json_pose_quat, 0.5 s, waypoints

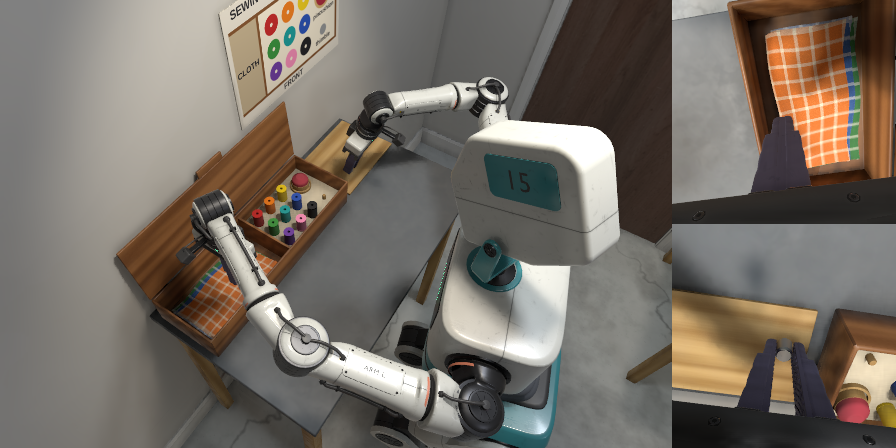R 469 -371 76, 25 -6 -97, 23 97 0, 18. L 591 95 131, 0 0 -100, 97 -24 0, 0. Base. Camera 200 529 1107, 19 -55 -81, -94 -34 1
{"right": {"position": [0.469, -0.371, 0.076], "rotation": [0.130, 0.117, 0.984, -0.014], "gripper": 0.018}, "left": {"position": [0.591, 0.095, 0.131], "rotation": [0.000, -0.786, -0.618, 0.001], "gripper": 0.000}, "base": [0.000, 0.000, 0.000]}

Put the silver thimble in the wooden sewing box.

{"right": {"position": [0.484, -0.331, 0.124], "rotation": [0.130, 0.117, 0.985, -0.015], "gripper": 0.016}}
